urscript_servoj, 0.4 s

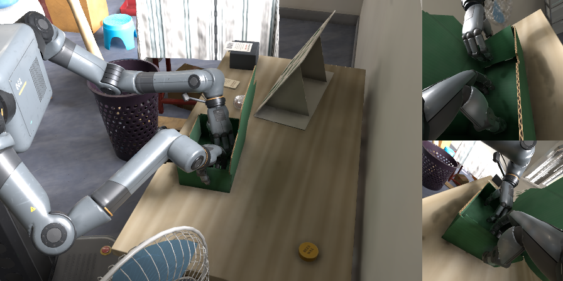R joints 27 33 -29 104 57 -64 -28, 588 -75 53, 18 7 -98, 39 91 13, 37, tips 17 18 124, 26 70 125, 6 73 124, -15 69 121. L joints 36 19 -22 82 58 -79 -44, 616 75 18, 1 -1 -100, -27 96 -1, 71, tips 16 -2 123, 27 -89 125, 6 -89 124, -16 -90 121. Torso joints 646. Base. Camera 565 -964 926, 2 76 -64, 100 -4 -2
servoj([0.4688, 0.5781, -0.5113, 1.8191, 0.9912, -1.1204, -0.4882]) # right
rq_move(156) # right
set_thumb([0.017, 0.018, 0.124]) # right
set_index([0.026, 0.070, 0.125]) # right
set_middle([0.006, 0.073, 0.124]) # right
set_ring([-0.015, 0.069, 0.121]) # right
servoj([0.6204, 0.3319, -0.3764, 1.4266, 1.0048, -1.3863, -0.7678]) # left
rq_move(67) # left
set_thumb([0.016, -0.002, 0.123]) # left
set_index([0.027, -0.089, 0.125]) # left
set_middle([0.006, -0.089, 0.124]) # left
set_ring([-0.016, -0.090, 0.121]) # left
set_torso([0.646])
set_base([0.000, 0.000, 0.0000])

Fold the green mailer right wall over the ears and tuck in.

servoj([0.5167, 0.5738, -0.5553, 1.7743, 0.9571, -1.1711, -0.4629]) # right
rq_move(219) # right
set_thumb([0.017, 0.028, 0.122]) # right
set_index([0.025, 0.063, 0.123]) # right
set_middle([0.006, 0.066, 0.123]) # right
set_ring([-0.015, 0.068, 0.121]) # right
servoj([0.6195, 0.3270, -0.3817, 1.3907, 1.0083, -1.3737, -0.7883]) # left
rq_move(71) # left
set_thumb([0.017, -0.004, 0.124]) # left
set_index([0.027, -0.090, 0.125]) # left
set_middle([0.006, -0.090, 0.124]) # left
set_torso([0.645])
set_base([0.000, 0.000, -0.0001])
